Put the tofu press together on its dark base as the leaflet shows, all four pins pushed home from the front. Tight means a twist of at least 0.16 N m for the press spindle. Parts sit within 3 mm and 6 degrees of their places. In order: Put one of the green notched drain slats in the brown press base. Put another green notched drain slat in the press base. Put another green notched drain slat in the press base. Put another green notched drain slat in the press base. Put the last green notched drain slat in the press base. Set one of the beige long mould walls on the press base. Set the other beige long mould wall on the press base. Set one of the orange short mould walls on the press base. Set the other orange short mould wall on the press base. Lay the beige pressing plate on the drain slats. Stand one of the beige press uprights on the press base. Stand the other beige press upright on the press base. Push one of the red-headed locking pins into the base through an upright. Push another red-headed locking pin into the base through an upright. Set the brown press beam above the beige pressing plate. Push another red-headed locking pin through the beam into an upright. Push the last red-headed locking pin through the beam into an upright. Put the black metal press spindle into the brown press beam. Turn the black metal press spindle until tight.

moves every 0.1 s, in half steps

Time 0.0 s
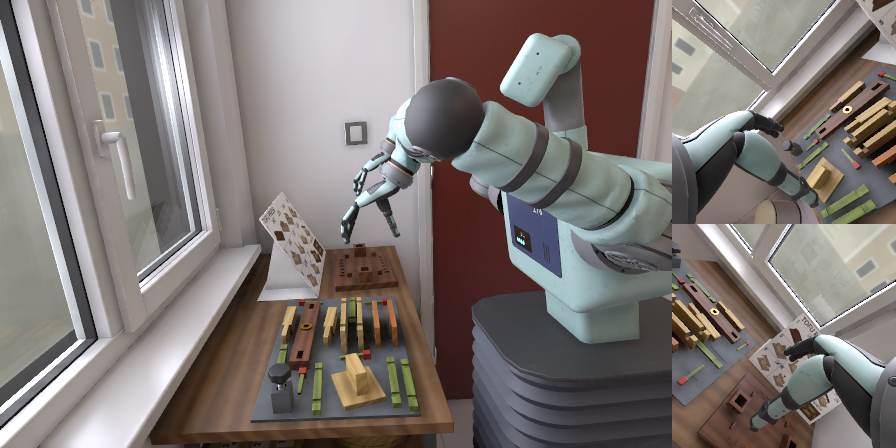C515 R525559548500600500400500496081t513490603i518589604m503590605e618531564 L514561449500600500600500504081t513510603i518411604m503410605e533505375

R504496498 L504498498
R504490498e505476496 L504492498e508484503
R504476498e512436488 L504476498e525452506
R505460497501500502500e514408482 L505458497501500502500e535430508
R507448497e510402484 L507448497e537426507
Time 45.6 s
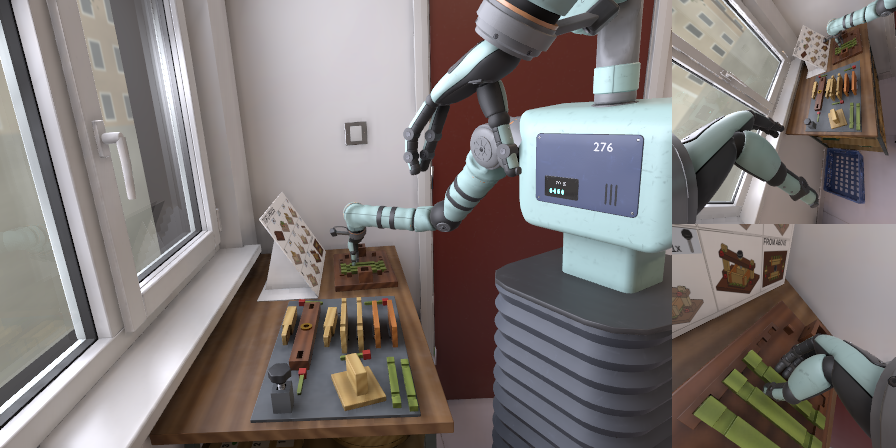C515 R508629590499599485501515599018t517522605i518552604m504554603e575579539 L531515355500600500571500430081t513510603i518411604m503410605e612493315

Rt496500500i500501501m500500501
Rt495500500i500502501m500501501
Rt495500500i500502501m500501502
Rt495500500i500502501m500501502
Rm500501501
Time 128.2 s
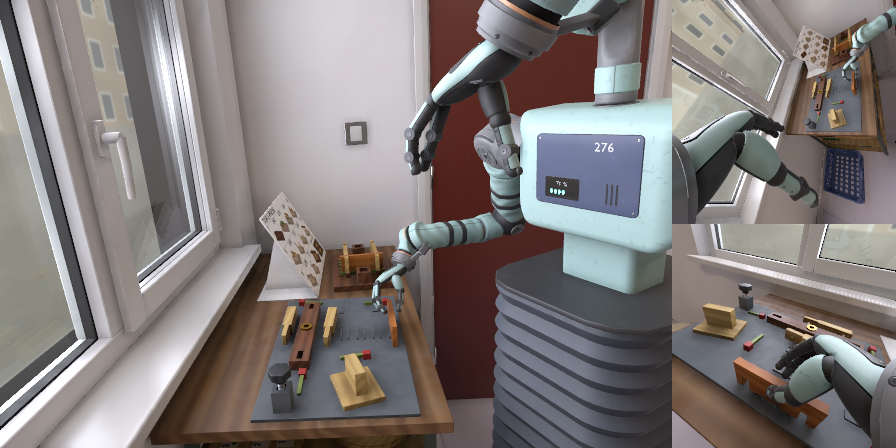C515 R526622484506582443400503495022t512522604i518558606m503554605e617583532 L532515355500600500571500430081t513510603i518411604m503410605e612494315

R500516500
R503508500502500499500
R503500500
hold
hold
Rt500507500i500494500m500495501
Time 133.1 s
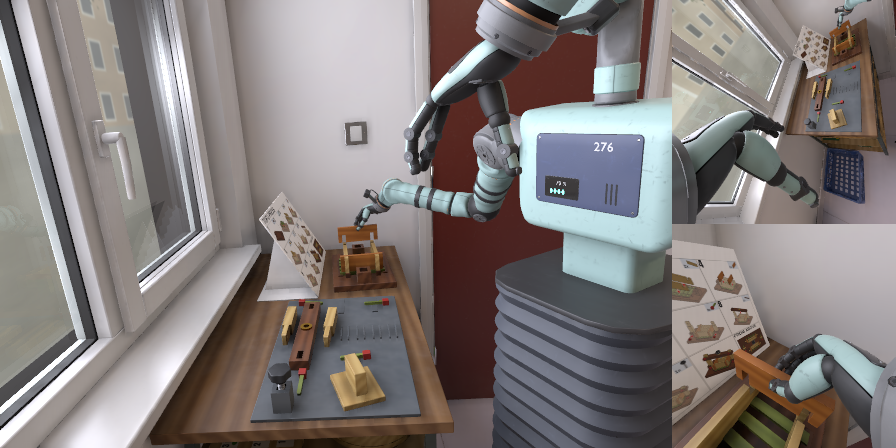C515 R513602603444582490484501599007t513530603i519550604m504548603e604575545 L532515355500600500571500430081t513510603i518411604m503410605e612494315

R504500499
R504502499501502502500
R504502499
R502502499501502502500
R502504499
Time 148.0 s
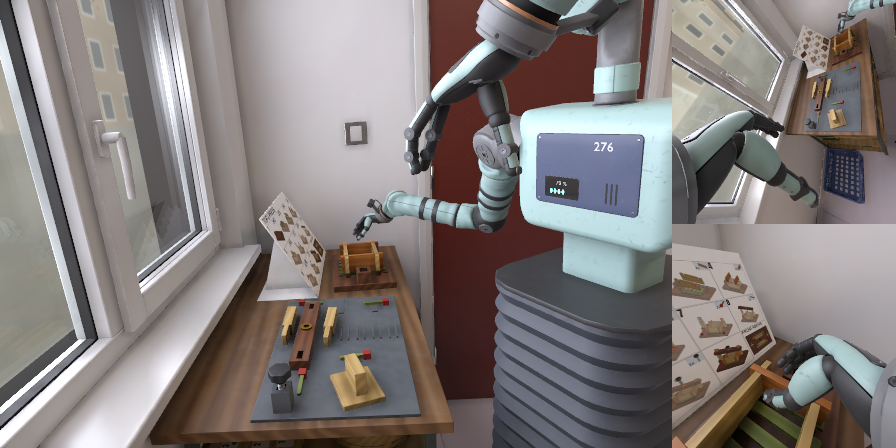C515 R511606595437577491484498599034t513516604i518562605m503563605e606582538 L532515355500600500571500430081t513510603i518411604m503410605e612493315

R472462394500490497500
R469474384499488496500
R467480381499486496500
R467482381501484494500
R469484381499482493500e480516478
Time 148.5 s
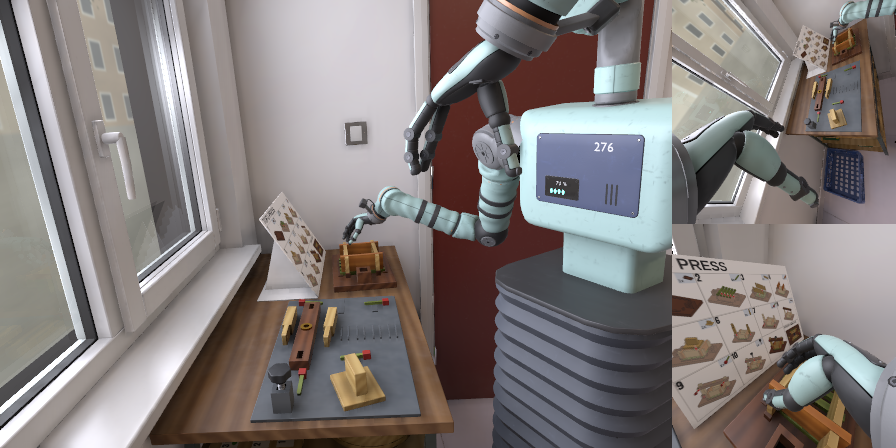C515 R502600563442580485472498596034t513516604i518563605m503563605e603589529 L532515355500600500571500430081t513510603i518411604m503410605e612493315

R471486380501478492500
R474488380501474492500
R478492379500472490500
R480496378501472489500
R484498377504470489500
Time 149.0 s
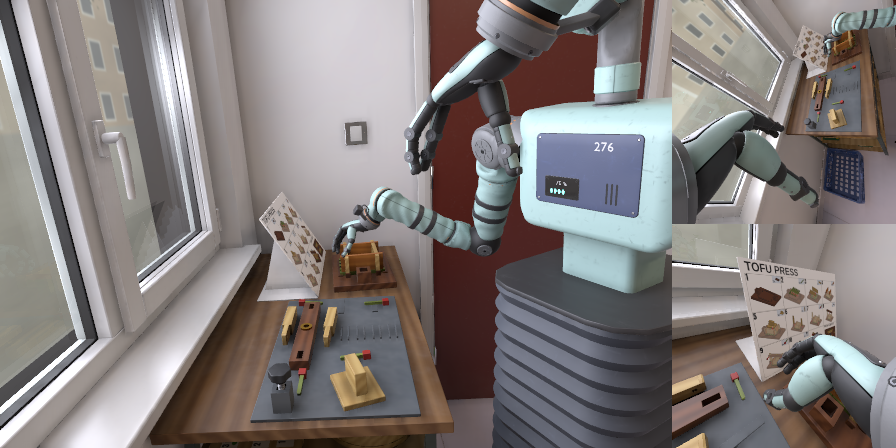C515 R496598529455585475450499587034t513516604i518563605m503563605e596593522 L532515355500600500571500430081t513510603i518411604m503410605e612493315

R487502375506466488500e468510479
R491506377506462488500e468508482
R495508378506460488500e467508478
R500510378507460487500e464506475
R501514376510458487500e463506473
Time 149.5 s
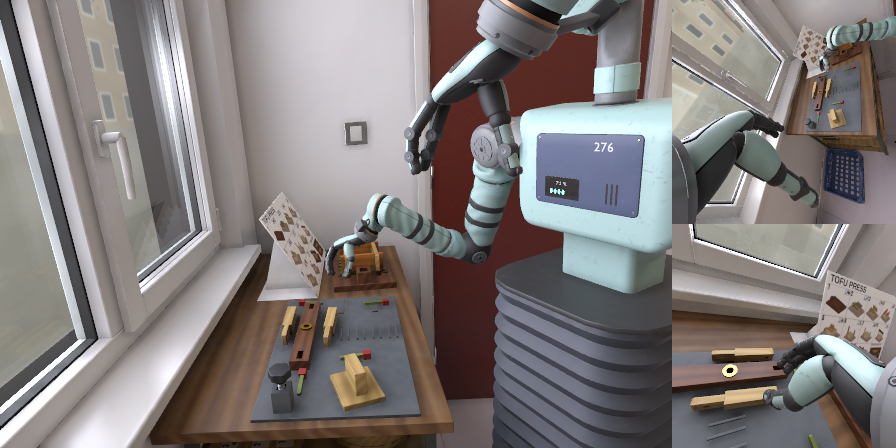C515 R495601495476592469423501564034t513516604i518563605m503563605e587596515 L532515355500600500571500430081t513510603i518411604m503410605e612493315

R504518377512454486500e462504474
R510522377513452487500e459502474
R511522379514448489500
R511522379517446489500
R512522380518446491500
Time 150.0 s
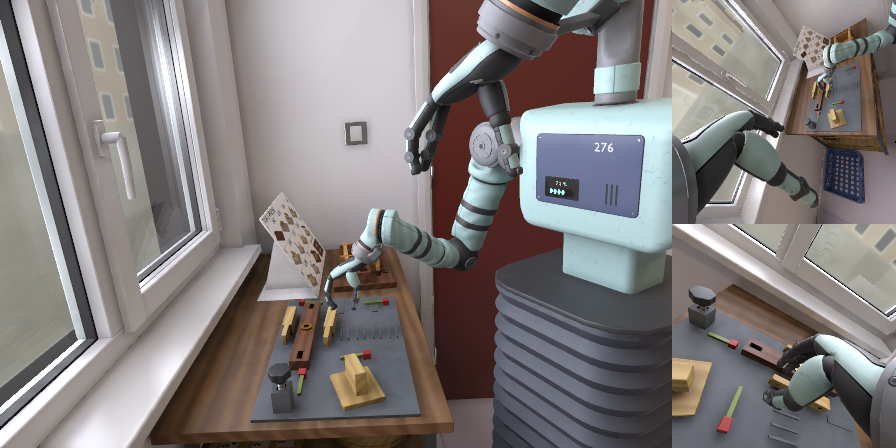C515 R497608462499598478403504522034t513516604i518563605m503563605e576597507 L532515355500600500571500430081t513510603i518411604m503410605e612493315

R513522382519446492500
R513522385519446495500e444488465
R512520393519448498500e444486468
R511518414517454499500
R511514433513464500500
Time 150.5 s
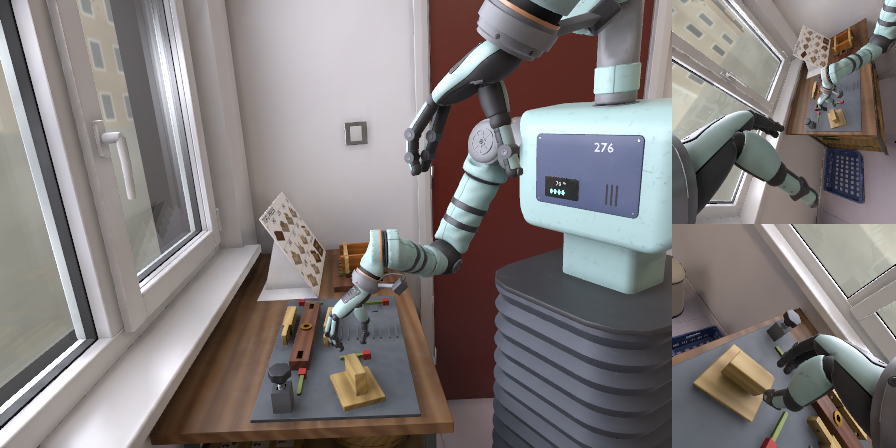C515 R500614434507600499403507478034t513516604i518563605m503563605e562594497 L532515355500600500571500430081t513510603i518411604m503410605e612493315

R508512455507476499500
R504512476503488500500
R503506490
hold
hold
R501498502
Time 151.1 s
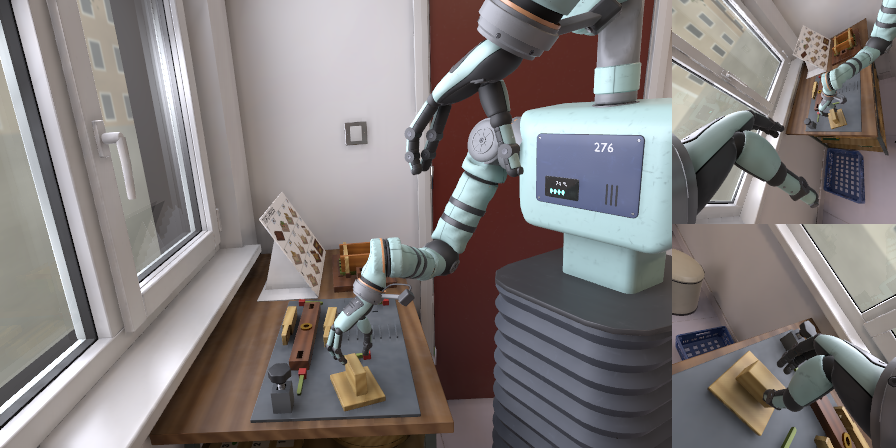C515 R501616429507600502405507470034t513516604i518563605m503563605e559593494 L532515355500600500571500430081t513510603i518411604m503410605e612493315

hold
hold
hold
R501498504
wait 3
R501508502500498500500
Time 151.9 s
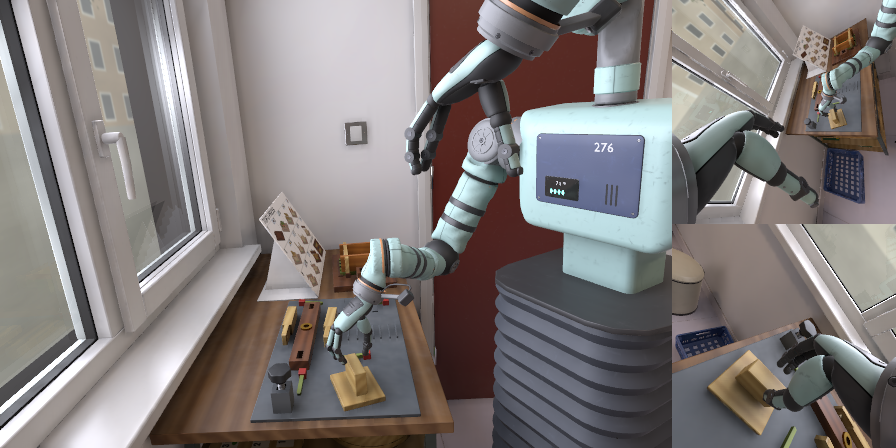C515 R501616430507600502405507470034t513516604i518563605m503563605e560593495 L532515355500600500571500430081t513510603i518411604m503410605e612493315

R501518502
R501522502
R500520503500498500500
R500514503
R502510503
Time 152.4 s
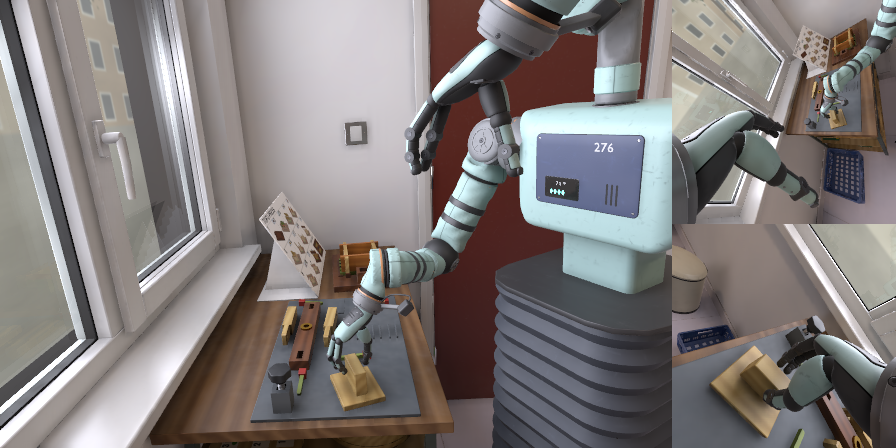C515 R500622430507600502405508468034t513516604i518563605m503563605e560593497 L532515355500600500571500430081t513510603i518411604m503410605e612493315

R502504503
R501500502
hold
hold
Rt501505501i500495501m500494500
Rt500507501i501495501m500495501
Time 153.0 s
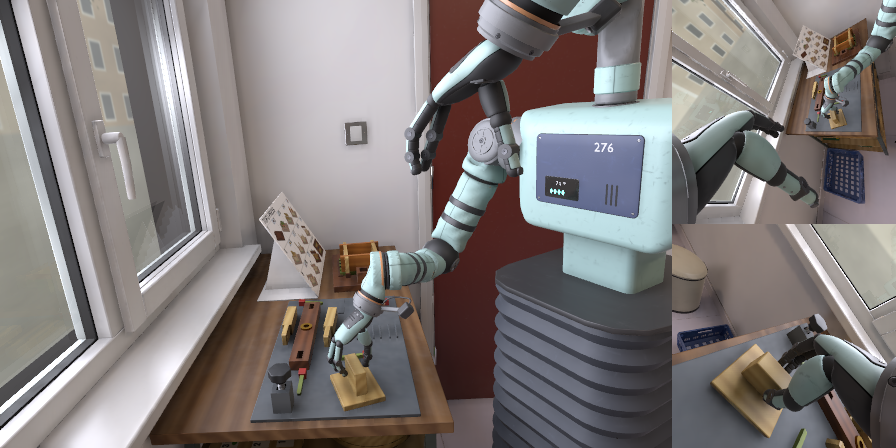C515 R501623430507600502405508468033t513517604i518562605m503562605e560593497 L532515355500600500571500430081t513510603i518411604m503410605e612493315

Rt500510500i501491498m500491497
Rt501511499i500490497m500491496
Rt501513498i499490497m500491496
Rt501515497m500491496
Rt500515497i499491497
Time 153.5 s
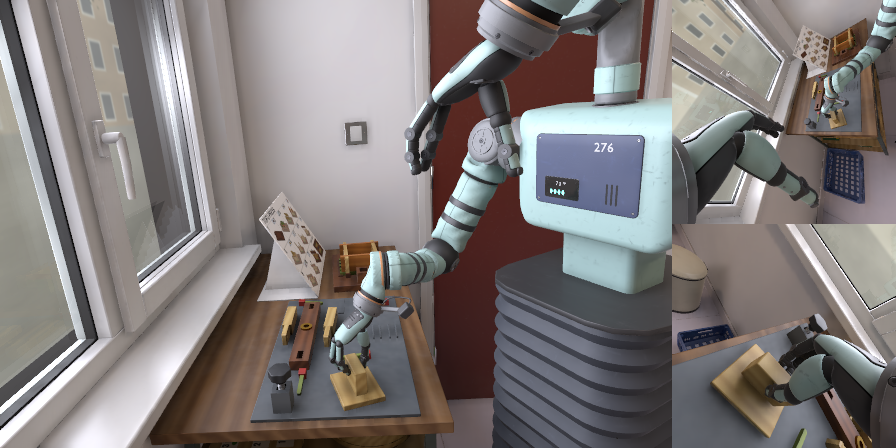C515 R501623430507600502405508468019t513522605i519555604m503554603e560593497 L532515355500600500571500430081t513510603i518411604m503410605e612493315

Rt499516497m501491496
Ri499491497
Rt498516496
R501498502500500500500m500492496
hold
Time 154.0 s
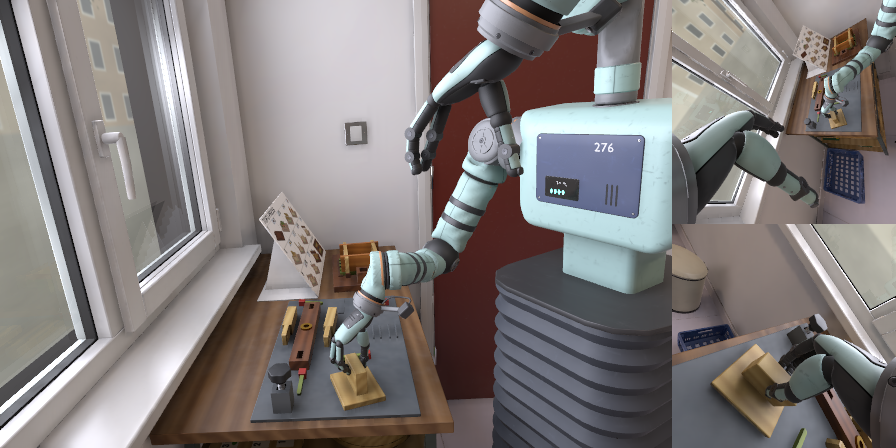C515 R501623430508600502405508468019t512522606i518554604m503553603e560593497 L532515355500600500571500430081t513510603i518411604m503410605e612493315

R501494502
R501480504
R502464512
R504454537499502498500
R505450565e506496539
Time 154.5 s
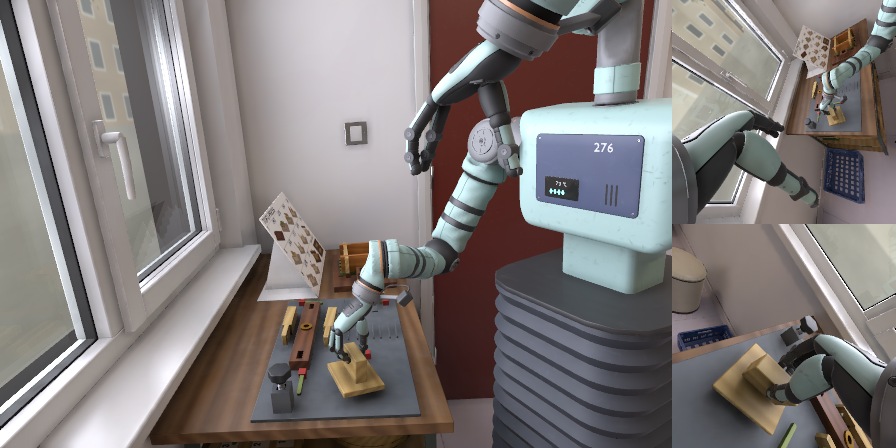C515 R501617434508600502405508469019t510522606i518553604m503553603e561593498 L532515355500600500571500430081t513510603i518411604m503410605e612493315

R507452589498504497500e512492557
R507456609499506496500
R508460616499506496500
R508464616498506497500
R507464615499506496500
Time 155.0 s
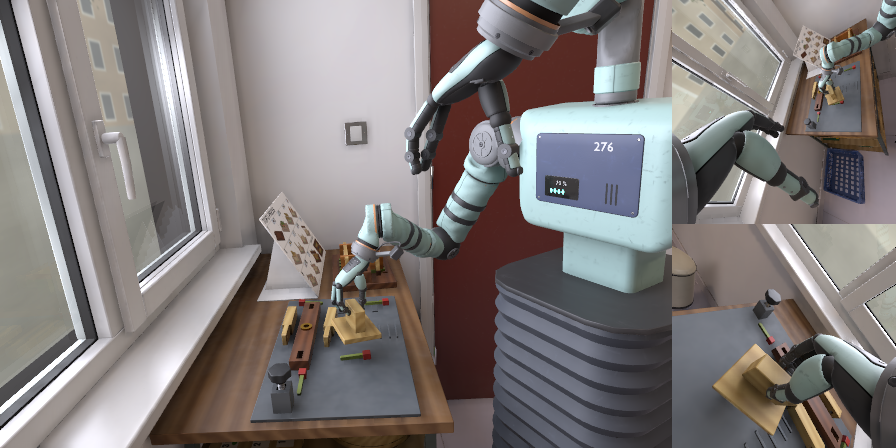C515 R503606462511599499404510473019t510522606i518553604m503553603e567591517 L532515355500600500571500430081t513510603i518411604m503410605e612493315

R507464615499504496500
R508466616500504497500
R508468616500506497500
R508472616498506497500e540470557
R508474616498506497500e543472548
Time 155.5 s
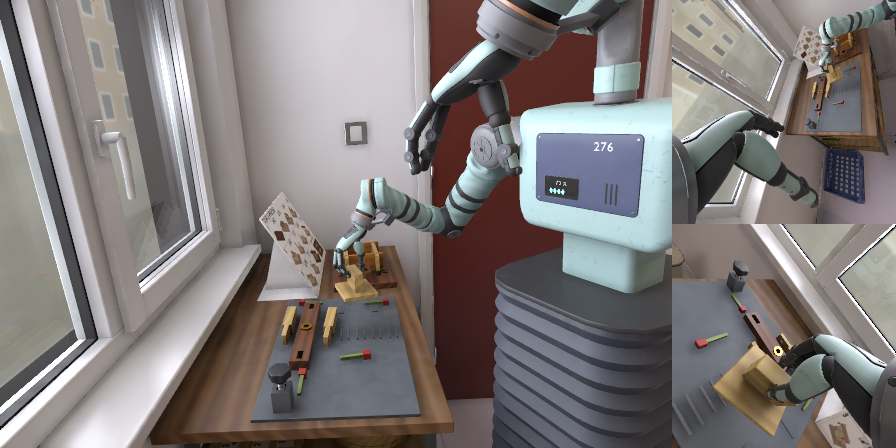C515 R505597494514599496403513477019t510522606i518553604m503553603e578582537 L532515355500600500571500430081t513510603i518411604m503410605e612493315

R509478618499506496500e541472542
R509482618499506496500e539474536
R508486616500506497500e534478529
R509490618500506497500e527480524
R509494618498504497500e521482519
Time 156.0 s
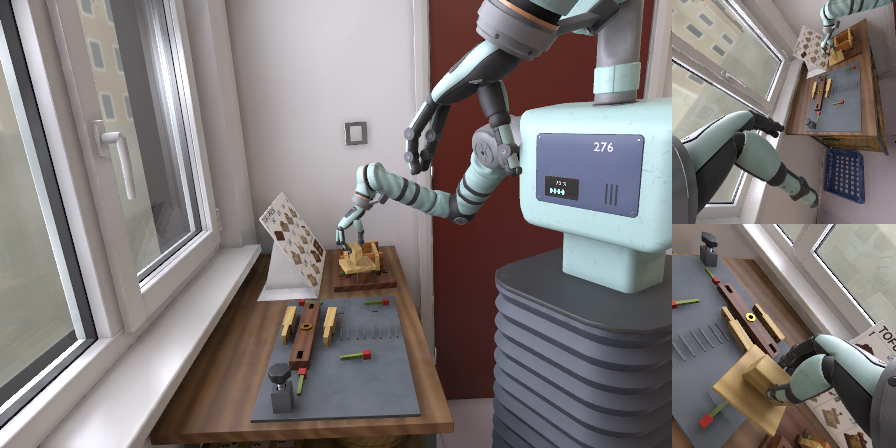C515 R507593527517598493403515482019t510522606i518553604m503553603e588575546 L532515355500600500571500430081t513510603i518411604m503410605e612494315

R509496618498504497500e514482517
R509500618500506497500e506482513
R509504618500506497500e497484512
R508506616500506497500e488482514
R508506616500506497500e480480513
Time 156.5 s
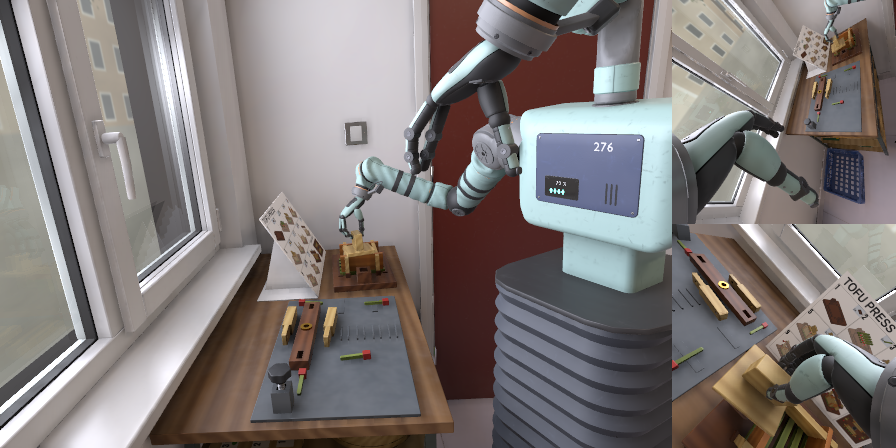C515 R509594560519598490402517486019t510522606i518553604m503553603e589570550 L532515355500600500571500430081t513510603i518411604m503410605e612494315

R508506613499506498500e473476514
R509506605500506497500e467474513
R508506583500504497500
R506506562500502497500
R505508542
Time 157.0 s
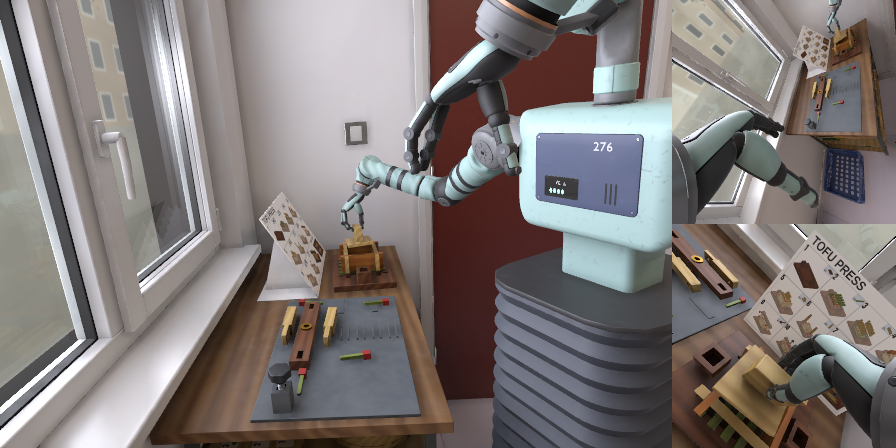C515 R511596586520597486402519490019t510522606i518553604m503553603e581563554 L532515355500600500571500430081t513510603i518411604m503410605e612493315

R504506525502502499500
R503502510
hold
hold
hold
hold
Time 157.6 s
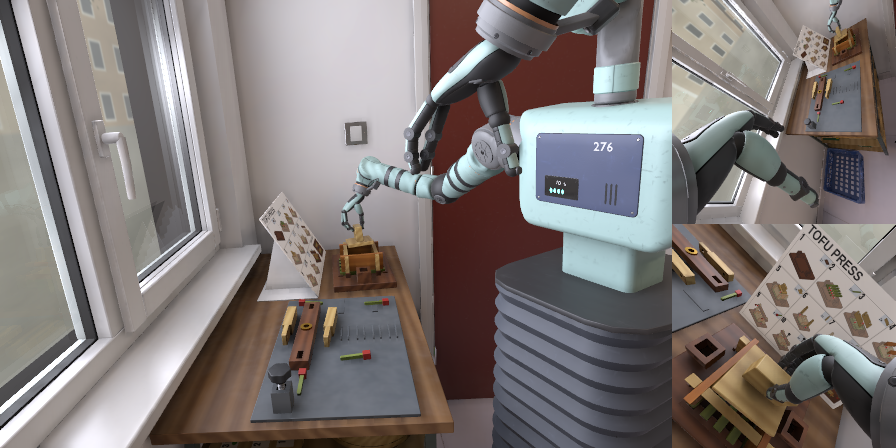C515 R511598589521597487402520491019t510522606i518553604m503553603e579562554 L532515355500600500571500430081t513510603i518411604m503410605e612493315

hold
R503496498
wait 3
R504500499499508498500
R506506498498514497500
R506510498
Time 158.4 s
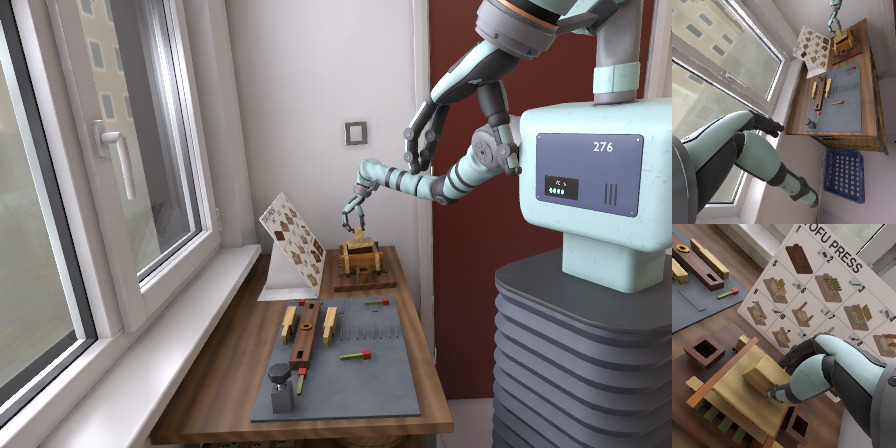C515 R512599589521596484402521496019t510522606i518553604m503553603e580563554 L532515355500600500571500430081t513510603i518411604m503410605e612493315

R503508498
R498504501
R498500504500502503500
R502498503499500508500
R508498501500500513500
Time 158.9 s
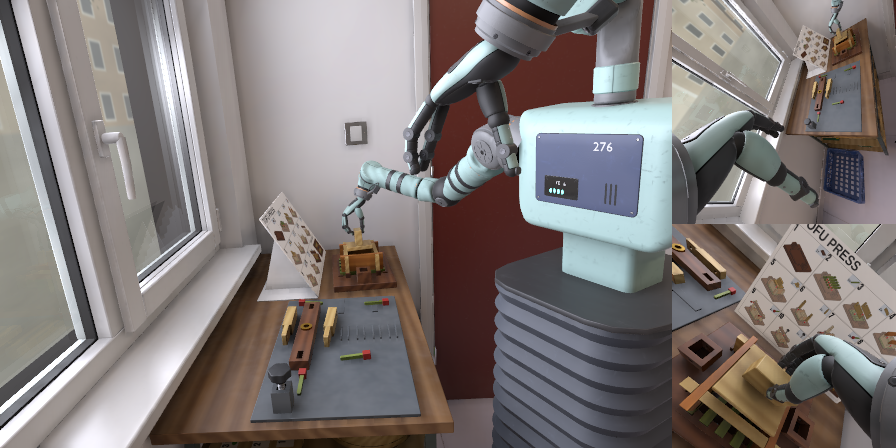C515 R511601590517597484402517496019t510522606i518553604m503553603e580564553 L531515355500600500571500430081t513510603i518411604m503410605e612493315

R510500497504500512500
R511502494509500508500
R507506492512500503500
R504506489514500502500
R504506489514500502500
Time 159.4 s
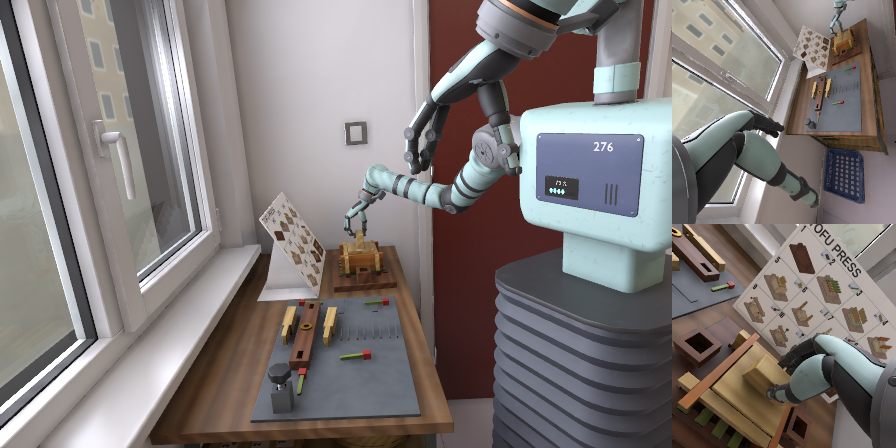C515 R512603588512599494401512498019t510522606i518553604m503553603e586569550 L532515355500600500571500430081t513510603i518411604m503410605e612493315

R504504492511500501500
hold
R502496499
R502496499
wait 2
R502498499499500498500
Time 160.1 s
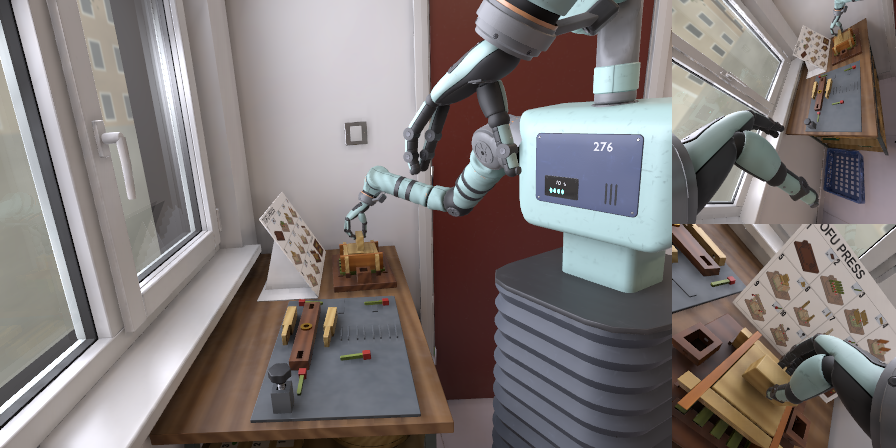C515 R512604588512599497401512498019t510522606i518553604m503553603e588571549 L531515355500600500571500430081t513510603i518411604m503410605e612493315

R502502499498500497500
R502504499
R504508499
R504514499
R502518499
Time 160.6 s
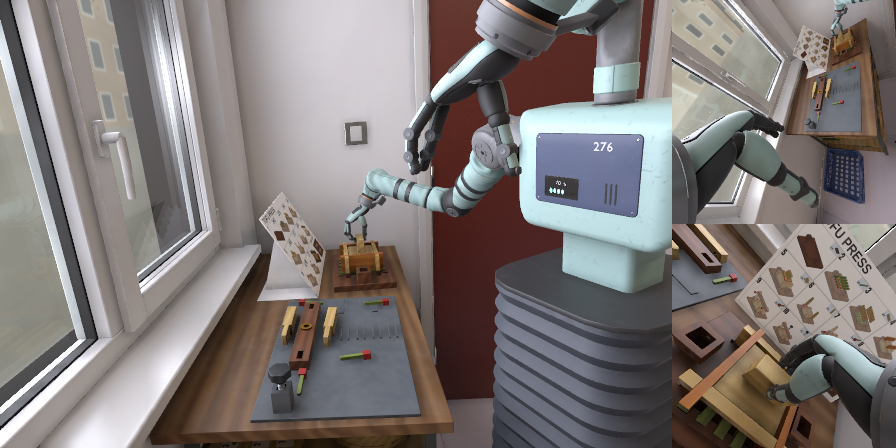C515 R512608588513599496401513498019t510522606i518553604m503553603e587572549 L532515355500600500571500430081t513510603i518411604m503410605e612493315

R502522499
R503522498
R504520499
R502516499e493510491
R502510499e493508491
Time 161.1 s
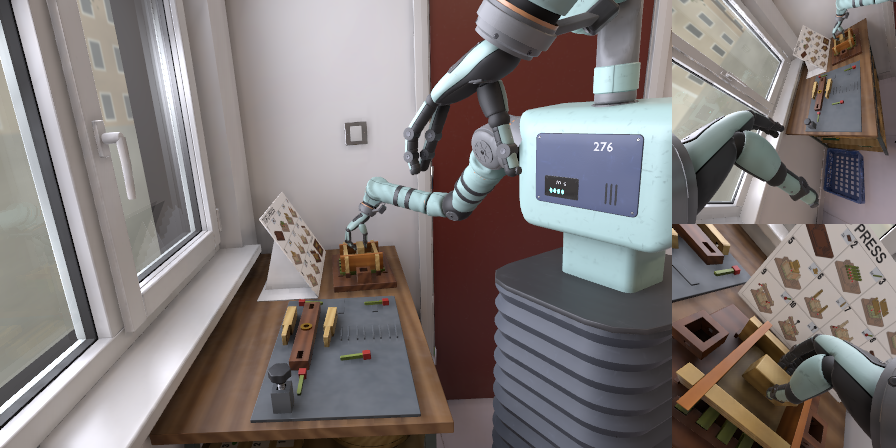C515 R512614588513599496401513498019t510522606i518553604m503553603e586574547 L532515355500600500571500430081t513510603i518411604m503410605e612493315

R503506500
hold
hold
hold
Rt497491499i500504499m500505499
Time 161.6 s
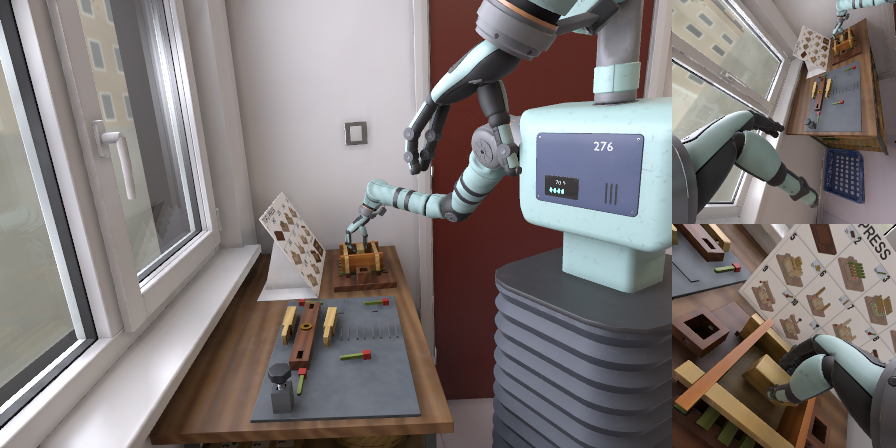C515 R512616588513599496401513498019t510521606i518553604m503553603e585575546 L532515355500600500571500430081t513510603i518411604m503410605e612493315

Rt498491499i499504499
Rt499491499i499504499m501505499
Rt499490498i499507500m500507500
Rt499498499i500505501m500505502
Rt500503499i501502501m500501502
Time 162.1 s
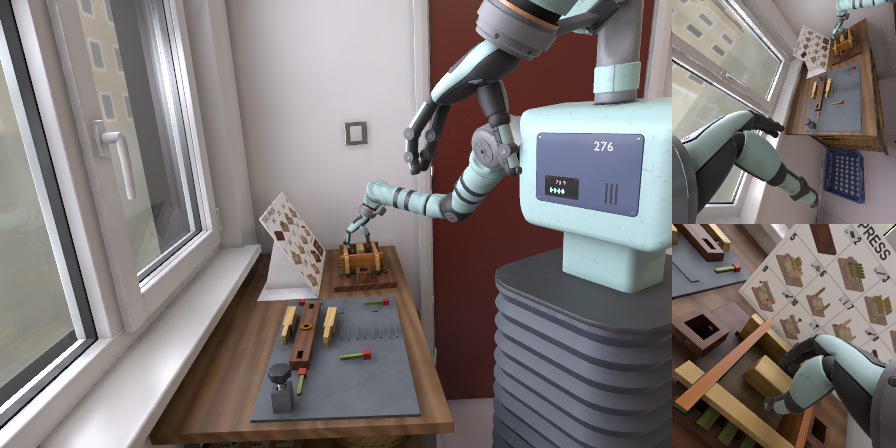C515 R512616588513599496401513498039t508510604i517561603m503562603e585575546 L532515355500600500571500430081t513510603i518411604m503410605e612493315

Rt500506500i501499501
Rt500505500i500499501m500499502
Rt500504500
Ri500501501
hold
hold
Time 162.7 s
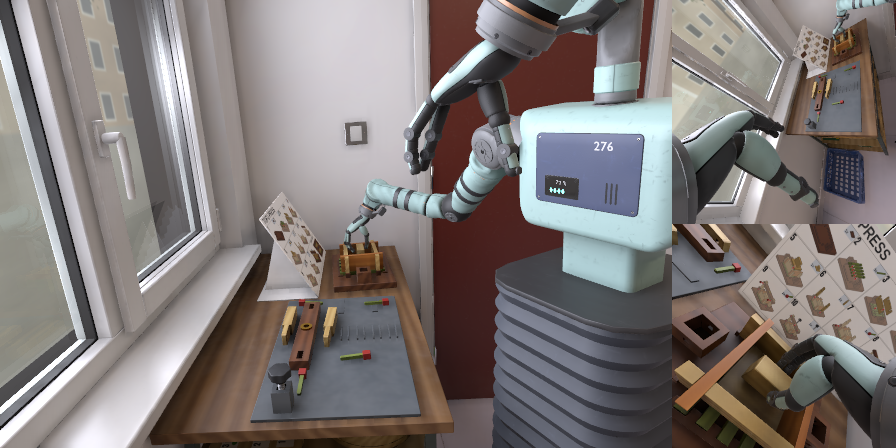C515 R512616588513599496401513498032t508517604i518561605m503561605e585575546 L532515355500600500571500430081t513510603i518411604m503410605e612493315

R503478498t505499500i500502500m500502500
R501460494500496500500
R499462483498478501500
R496472473497456500500
R493480465494446499500
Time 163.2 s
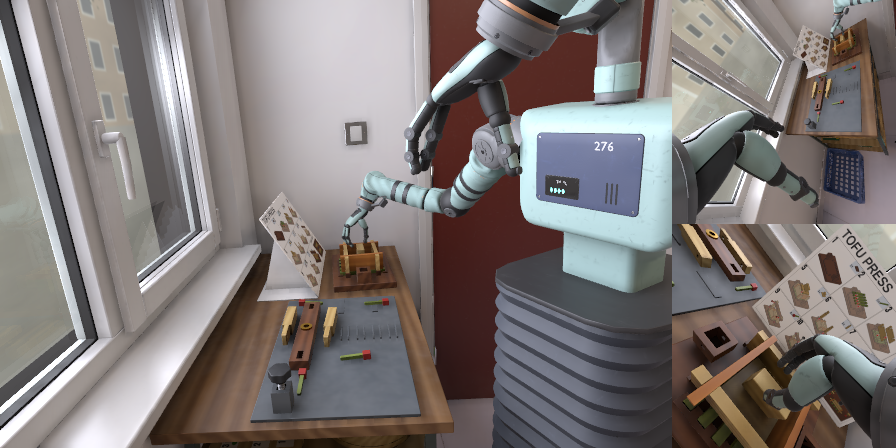C515 R511608583514599498404513476035t513516604i518563605m503563605e585571548 L532515355500600500571500430081t513510603i518411604m503410605e612493315

R493484462494444499500
R493488462496442501500
R493488459494442499500e463488501
R492486458496442498500
R492488458496442498500
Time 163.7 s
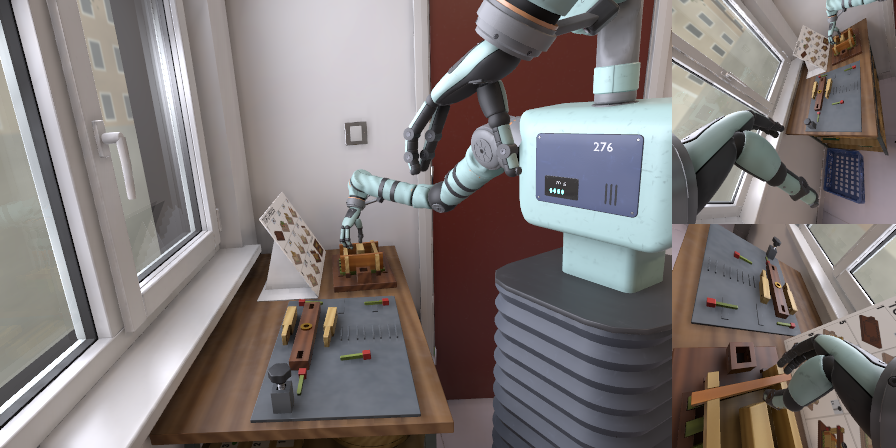C515 R508606572515599502432512428035t513516604i518563605m503563605e576567550 L532515355500600500571500430081t513510603i518411604m503410605e612493315

R492490458495442497500
R492490455495442497500
R491490453496444498500
R490490452498444497500
R490490452498442497500
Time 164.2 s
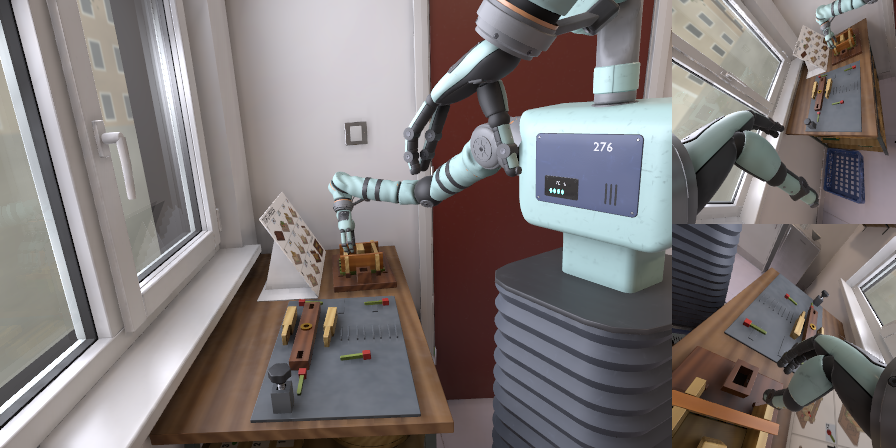C515 R505604560515598508482511402035t513516604i518563605m503563605e566562550 L532515355500600500571500430081t513510603i518411604m503410605e612493315

R490492449498442497500
R490494446498444494500e465472497
R489494445499444496500e464462503
R489496445499444496500e462468494
R490498442499442496500e459474487
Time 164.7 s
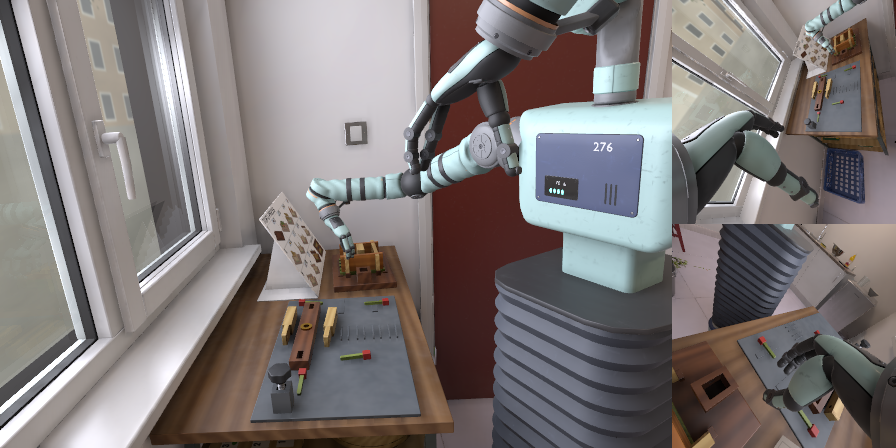C515 R501604545513598516538510408035t513516604i518563605m503563605e556555549 L532515355500600500571500430081t513510603i518411604m503410605e612493315

R489500437499442496500e456476484
R488504433499444496500e456482476
R487508429500444497500e455486472
R486510427500444497500e453488466
R486516422502444496500e450500456
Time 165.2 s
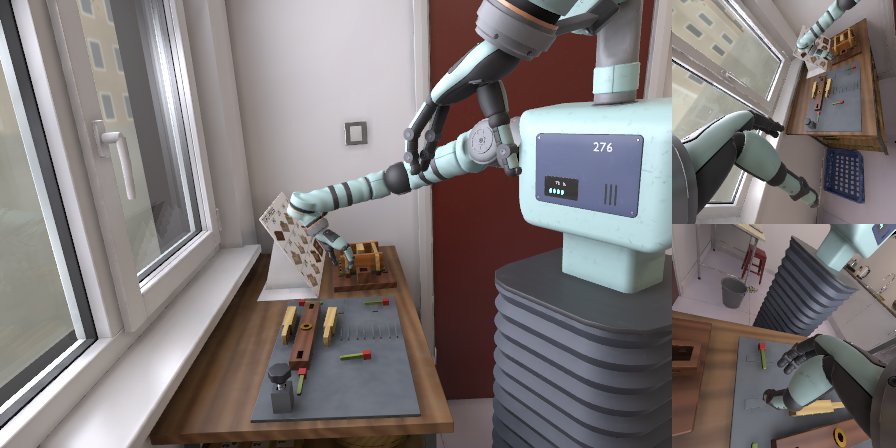C515 R497607526507597522581507442035t513516604i518563605m503563605e544550542 L532515355500600500571500430081t513510603i518411604m503410605e612493315

R483522414503442498500e448506444
R481532405503444498500e446512433
R479538397503446498500e448520419
R479542394502454499500e455530408
R479540397500464500500e464534403
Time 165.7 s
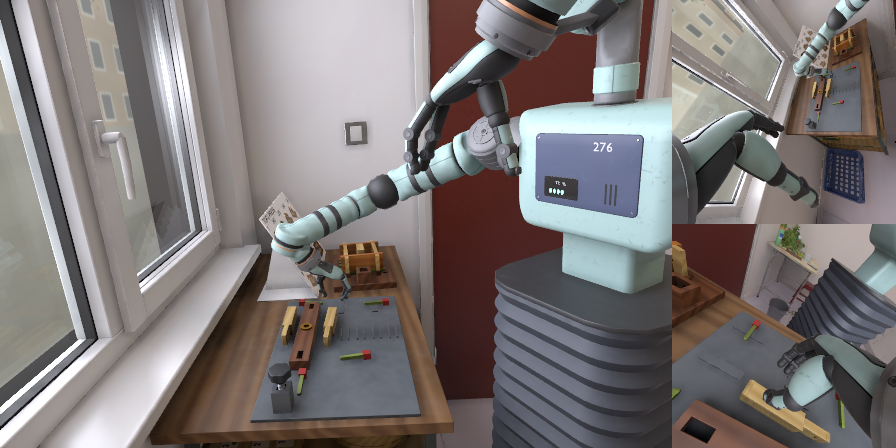C515 R490618499498597526599506488035t513516604i518563605m503563605e530554522 L531515355500600500571500430081t513510603i518411604m503410605e612493315

R484534416501476502500
R489526437501488502500
R493520459
R498516481500498500500
R501506492
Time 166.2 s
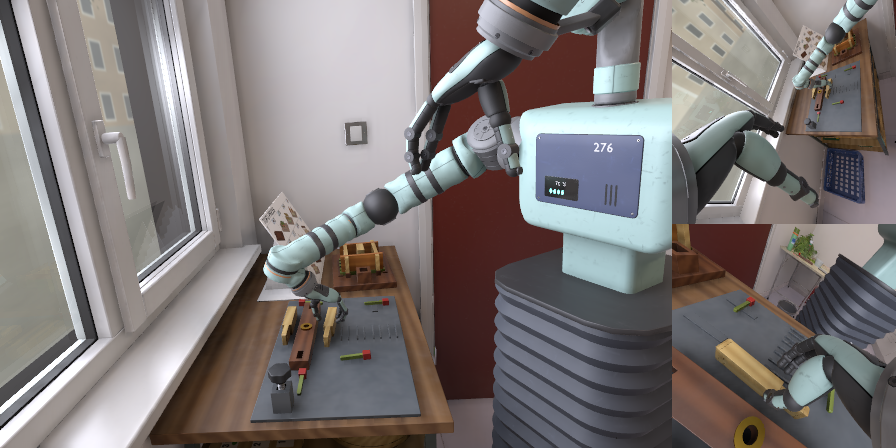C515 R487625486496596526600505497035t513516604i518563605m503563605e525560505 L532515355500600500571500430081t513510603i518411604m503410605e612493315

hold
hold
hold
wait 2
R502496503
hold
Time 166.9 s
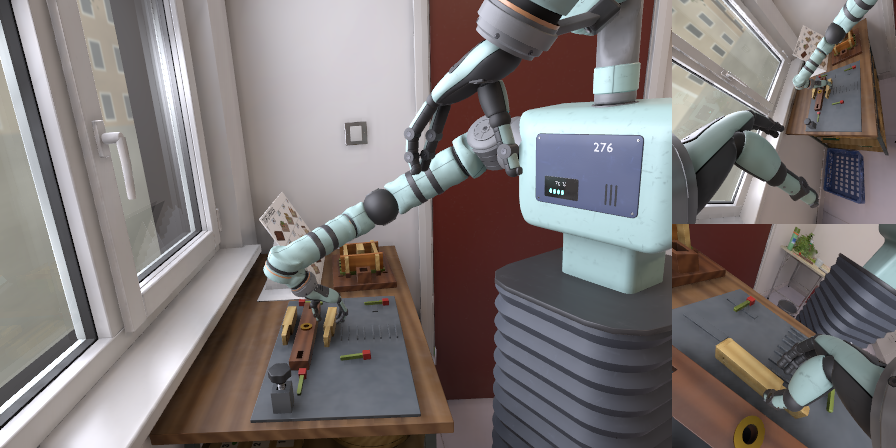C515 R487625486495596526600506497035t513516604i518563605m503563605e525560504 L532515355500600500571500430081t513510603i518411604m503410605e612493315

hold
hold
R501510502500500503500
R501524504
R502524503498502501500
R502516503
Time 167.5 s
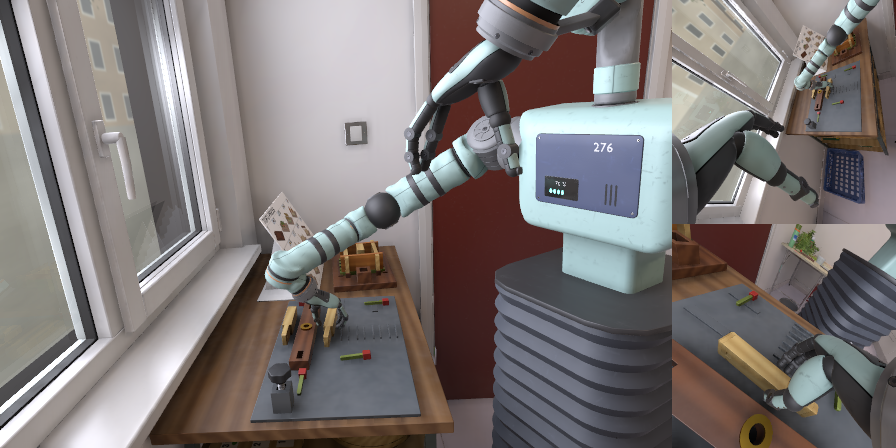C515 R486630487495596526600506497035t513516604i518563605m503563605e526563503 L532515355500600500571500430081t513510603i518411604m503410605e612493315

R503508500
R503500500
hold
hold
Rt500504500i500495500m500494500
Rt500506501i501495501m500495501
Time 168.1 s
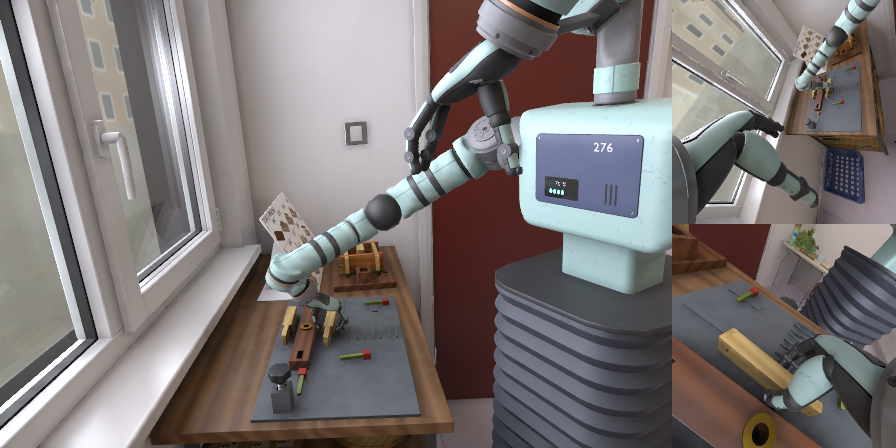C515 R486631487494597526600507497033t513517604i518562605m503562605e527563502 L532515355500600500571500430081t513510603i518411604m503410605e612493315

Rt500509501i501492499m500491498
Rt501510500i500491498m500491497
Rt501512499i500490497m500491496
Rt501515497i500491497m501491496
Ri500491497m501491496
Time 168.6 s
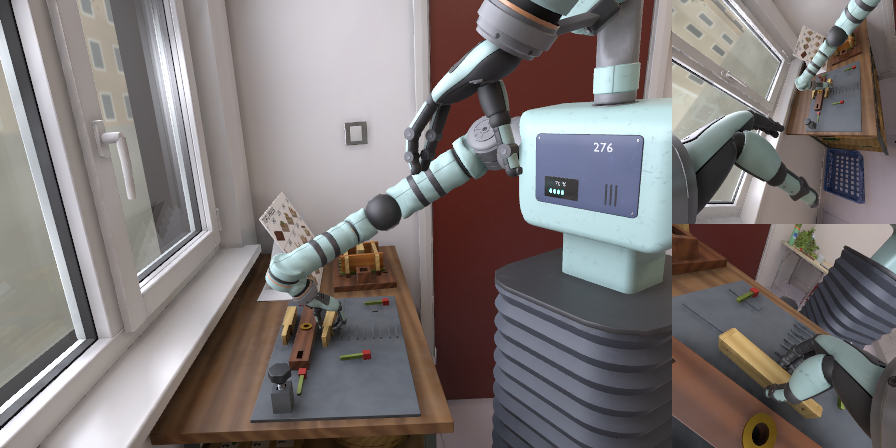C515 R486631487494597526600507497020t513522606i519554604m503553603e527563502 L532515355500600500571500430081t513510603i518411604m503410605e612493315

Rt499516497i499491497m501491496
hold
Rt498516496
Rt499517496
hold
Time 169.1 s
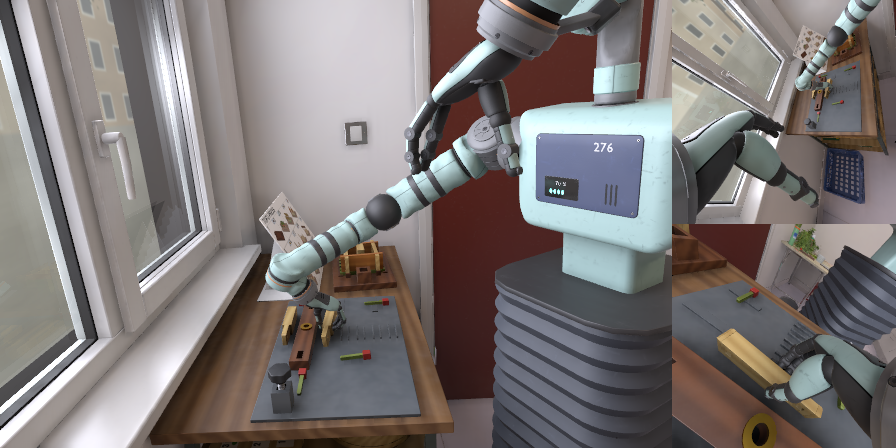C515 R486631487494596526600507497019t512521606i519553604m504552603e527563502 L532515355500600500571500430081t513510603i518411604m503410605e612493315

R503494500
R502478503500502500500
R504460512497506500500
R508450532488524502500
R511446553480542503500
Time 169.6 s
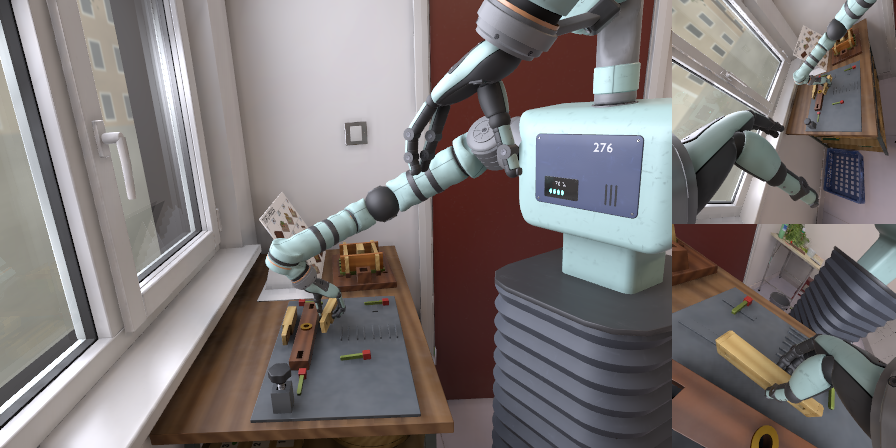C515 R487623491496598521598507483019t512521606i519553604m504553603e527560511 L531515355500600500571500430081t513510603i518411604m503410605e612493315

R514450566475548507500
R516454572475552510500
R516456574476552511500
R516458574477552513500
R517460573478552515500e572482581
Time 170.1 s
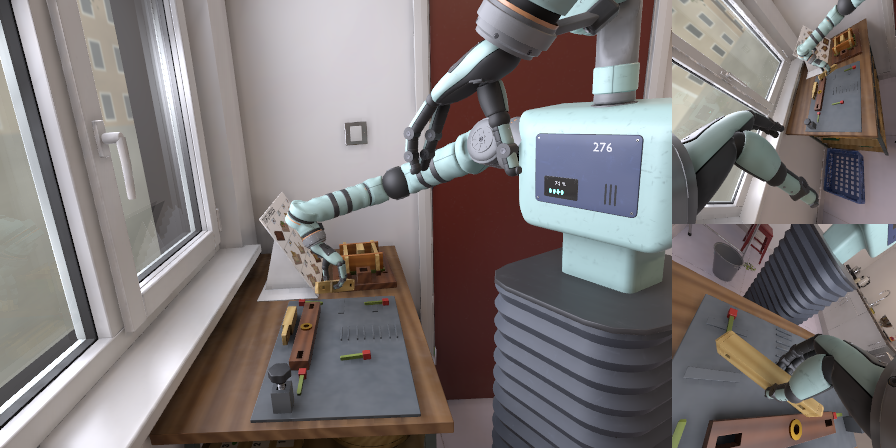C515 R491611511490599501577508437019t512521606i519553604m504553603e541552539 L532515355500600500571500430081t513510603i518411604m503410605e612493315

R519460572481550518500
R519462572485550520500
R519462572486552521500
R520464571487550523500
R520466571490550523500
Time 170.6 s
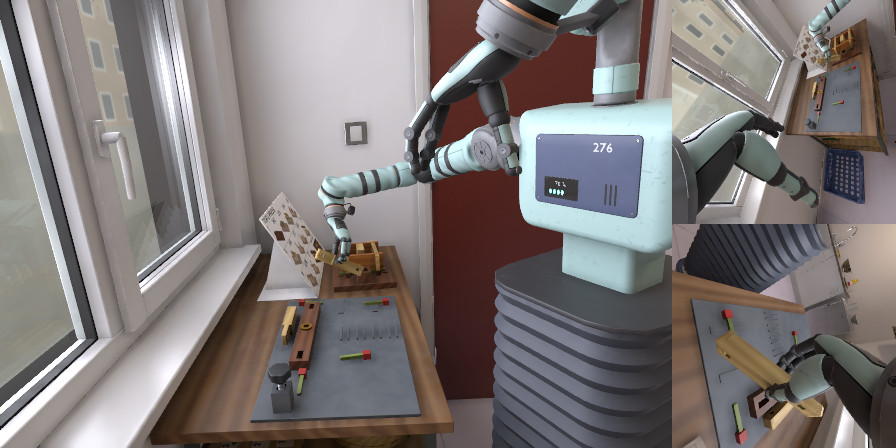C515 R495601530468595497536509407019t512521606i519553604m504553603e566546557 L532515355500600500571500430081t513510603i518411604m503410605e612494315

R519468572493550523500
R520470573496550524500
R520472573498552527500
R519474572501552527500
R519476572503550526500
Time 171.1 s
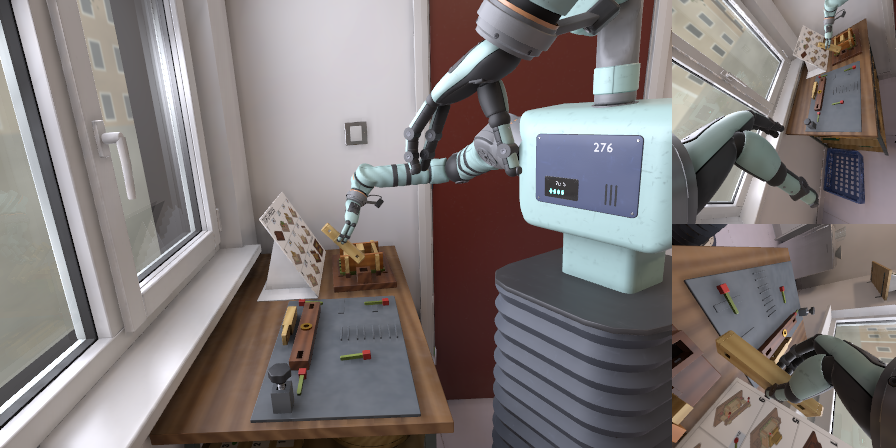C515 R499593552449584516485510402019t512521606i519553604m504553603e592549562 L532515355500600500571500430081t513510603i518411604m503410605e612494315

R519480572507550525500
R519482572509552524500
R519482572511552524500e559528481
R516486572513550523500
R516490572515550522500
